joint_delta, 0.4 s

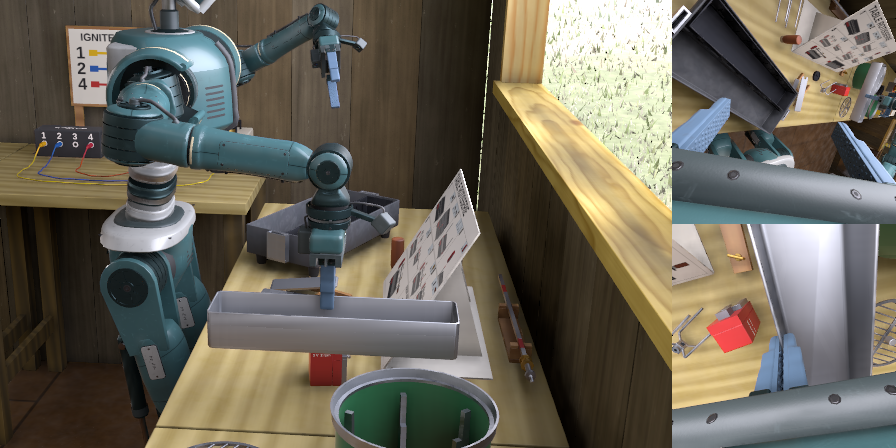R joints 101 86 -108 84 -89 84 -1, 389 -571 182, 0 -1 -100, -2 -100 1, 2. L joints 11 79 16 119 121 -87 41, 356 289 359, 18 -64 -74, 2 -75 66, 110. Torso joints 495. Base. Camera 448 -1802 705, -4 95 -31, 100 5 2

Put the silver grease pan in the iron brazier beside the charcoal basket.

R536598559600473595504498 L500500500500499500500500 B500500500
